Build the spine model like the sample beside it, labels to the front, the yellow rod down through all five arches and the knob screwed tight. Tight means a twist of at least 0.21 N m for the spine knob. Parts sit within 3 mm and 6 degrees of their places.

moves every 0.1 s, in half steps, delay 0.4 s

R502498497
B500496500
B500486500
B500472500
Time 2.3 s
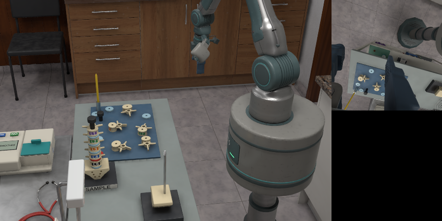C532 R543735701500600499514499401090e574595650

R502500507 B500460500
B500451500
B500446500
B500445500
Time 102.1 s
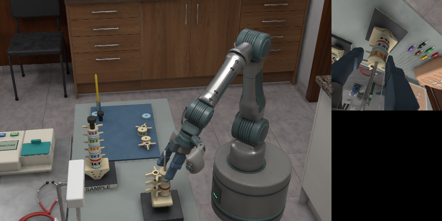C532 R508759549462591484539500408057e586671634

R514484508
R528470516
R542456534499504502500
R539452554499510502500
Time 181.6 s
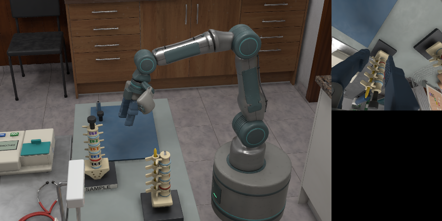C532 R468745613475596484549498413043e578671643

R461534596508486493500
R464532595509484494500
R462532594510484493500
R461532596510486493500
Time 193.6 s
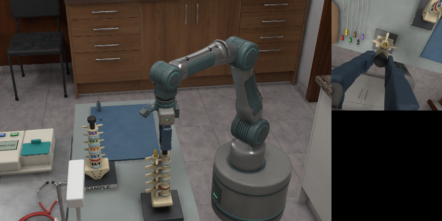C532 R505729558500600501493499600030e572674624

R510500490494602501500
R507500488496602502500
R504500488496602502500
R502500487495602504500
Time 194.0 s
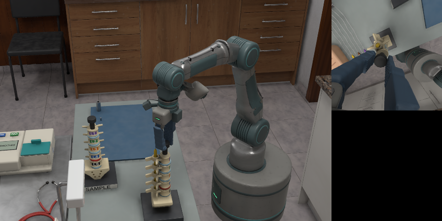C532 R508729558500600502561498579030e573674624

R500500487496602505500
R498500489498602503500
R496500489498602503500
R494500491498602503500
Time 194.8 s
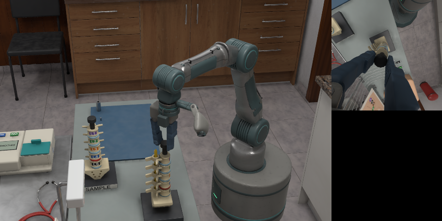C532 R509729552502600500580499440030e572675621

R490500503499602502500
R491500506499602502500
R491500506500602500500
R494500508500602500500
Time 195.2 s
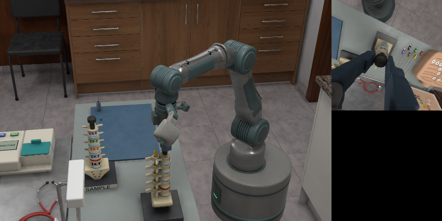C532 R506729551501600500516500401030e570676620

R494500511499602502500
R497500510500602500500
R499500512500604500500
R500500513499604502500
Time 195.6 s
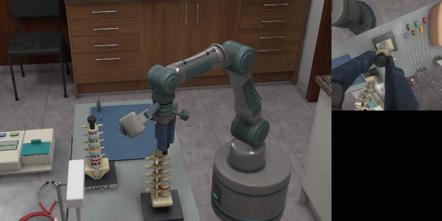C532 R503729551501600500443500418030e569677619

R503500512500600500500
R506500509500582500500
R505500506500562500500
R505500504500534500500
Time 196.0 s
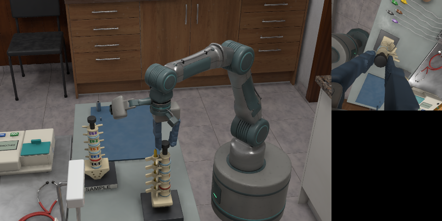C532 R502729554500600500402500481030e569676620

R504500501500512500500
R503500500
hold
hold
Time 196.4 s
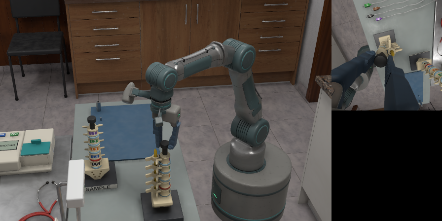C532 R502729556500600500409500542030e570676622

R502500501500500500511
R500500500500496500500
R497496498500476500500
R494492495500452500500
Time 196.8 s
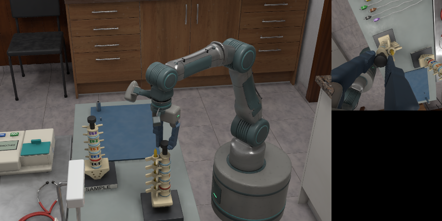C532 R502729556500600500411500546030e570676622

R499492492500424500500
R501496488500404500500
R505496486500398500500
R507496488500396500500
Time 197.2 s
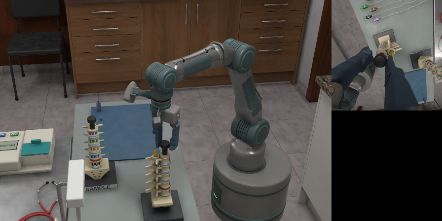C532 R502729556500600500408500539041e569676622

R510498490499396502500
R512498491499396502500
R515496494500396500500
R516498495500396500500
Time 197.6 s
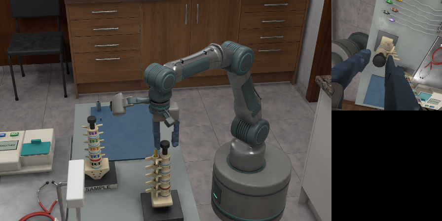C532 R501729553501600500403501474041e568677619

R517498498500396500500
R519496502500396500500
R518496506500396500500
R518496509500396500500
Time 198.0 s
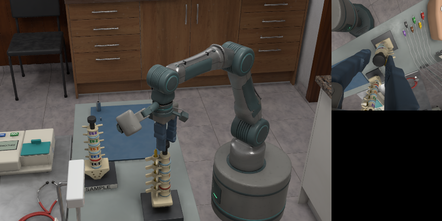C532 R503728550500600500451500413041e568677619

R517498510501396498500
R513498512501396498500
R511498516500396500500
R508498519500396500500
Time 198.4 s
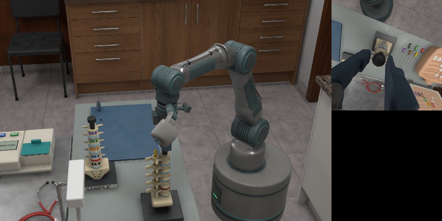C532 R507728550500600500529500404041e571676620

R506496519502396501500
R501496518503396500500
R498496519503396500500
R497498518502396501500
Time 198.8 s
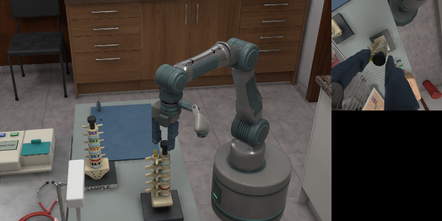C532 R510729552500600500589500454041e573675623

R494498518502396501500
R491498516503396500500
R487498510503396500500
R487498508502396501500
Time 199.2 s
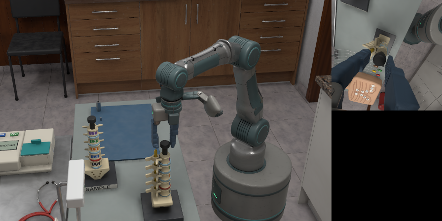C532 R510728556500600500595500531041e575674625

R485498506502396501500
R486498505502398501500
R488502499500416500500
R495502496500438500480
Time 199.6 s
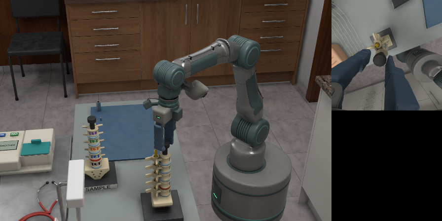C532 R507729558500600500544500590041e574674626

R500502497500466503500
R504500498500494503500
R507498500500524500500
R509498502498550499500
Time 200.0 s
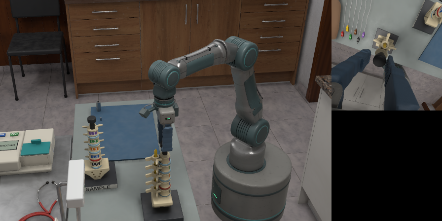C532 R504729559501600500473500596041e572675624

R513498502497576500500
R514498501497596500500
R517498498497606500500
R516498495496608499500
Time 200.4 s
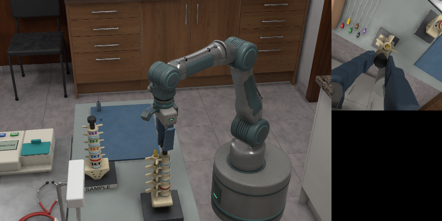C532 R504729558500600501465499594030e572675624

R513498492496606499500
R512498491496606499500
R511498488494606501500
R507498488494606501500
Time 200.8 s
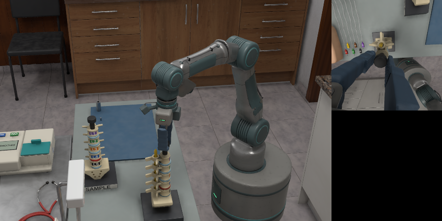C532 R506729558499600501530499595030e573674625

R505498486496606502500
R502498487496606502500
R500498487496604502500
R497498488498604503500
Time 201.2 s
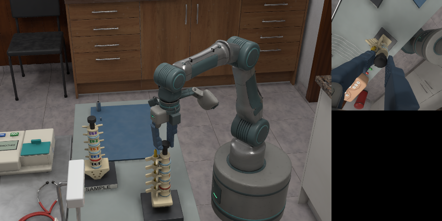C532 R509730556501600502590499544030e574674624

R493498490498604503500
R492498491498604503500
R490498493499604504500
R490498497499604504500
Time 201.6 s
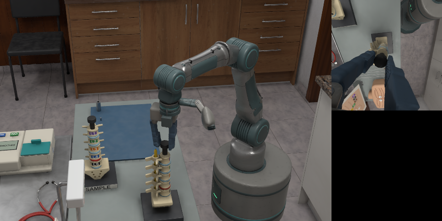C532 R509730553502600501594499467030e572675622

R488498499499604504500
R489498502499604502500
R489498504499606502500
R490498507499606502500
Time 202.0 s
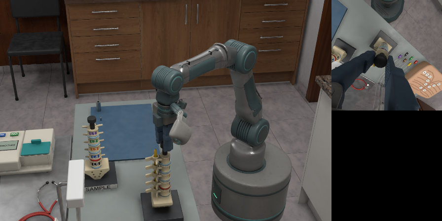C532 R507730551502600500542500409030e571676620

R493498510499604502500
R494498511500604500500
R496498512500604500500
R498498513499604502500
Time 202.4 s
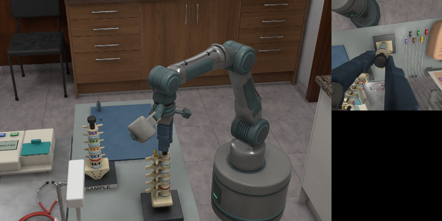C532 R504730551501600500464500407030e569676620

R502498514499604502500
R504498515500602500500
R506498512500584500500
R506498509500562500500
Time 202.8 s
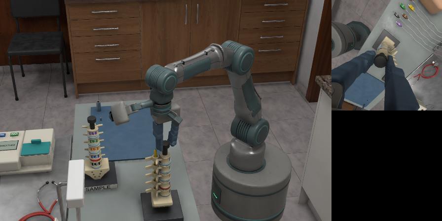C532 R502730553501600500408501461030e568677620

R506498505500534500500
hold
R504498501
R504498501500500500500
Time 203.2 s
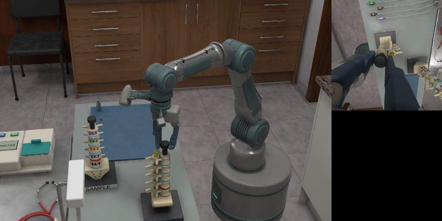C532 R502730556500600500405500532030e570676622

hold
hold
R502498501500498500511
R502498501500494500500
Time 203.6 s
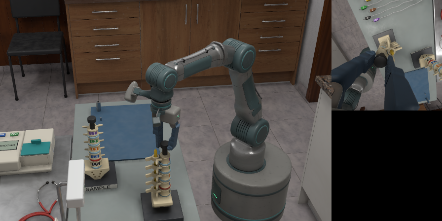C532 R502730556500600500412500547030e570676622

R498494499500474500500
R495492496500450500500
R496492492500424500500
R501496488500404500500
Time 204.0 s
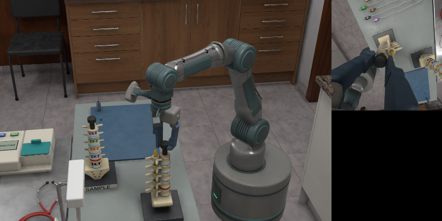C532 R502730556500600500412500547033e570676622

R505498486500396500500
R507496488499396502500
R508496489499396502500
R513498490500396500500
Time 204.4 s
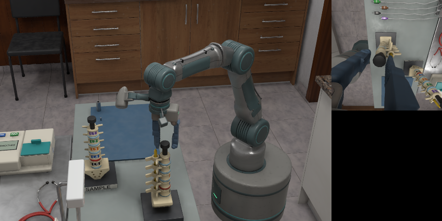C532 R501729554501600500400501504041e568676621

R516498492500396500500
R516498495500396500500
R517496500500396500500
R518496503500396500500
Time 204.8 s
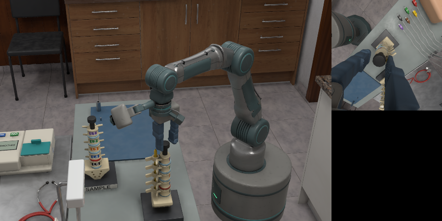C532 R502729551500600500428500431041e568677619

R518496506500396500500
R517498508500396500500
R517498510500396500500
R515496514500396500500
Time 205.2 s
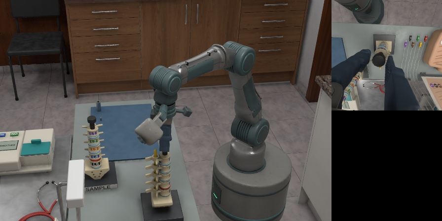C532 R506729550500600500499500400041e569677619

R512496517501396498500
R508498516503396500500
R504498518502396501500
R503498520500396500500
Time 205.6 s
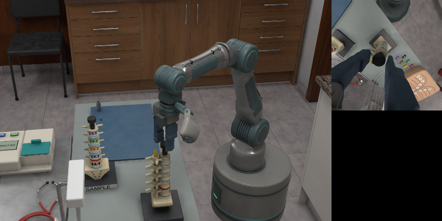C532 R509729551500600500571500429041e572675621

R500496520501396498500
R497498518503396500500
R492498517502396501500
R491498516502396501500
